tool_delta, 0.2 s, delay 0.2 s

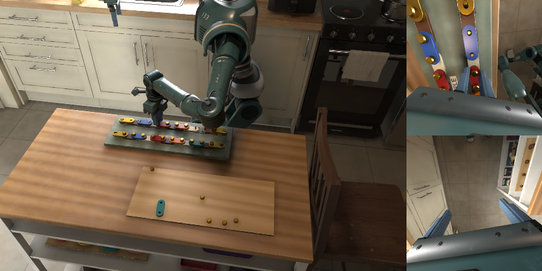R -406 774 1567, 0 100 0, 5 0 -100, 110. L -190 992 1087, -1 100 0, 48 1 88, 22. Base. Camera 1043, 0 71 71, 100 0 0

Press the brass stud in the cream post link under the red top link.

L500500496500500500508 B500500500
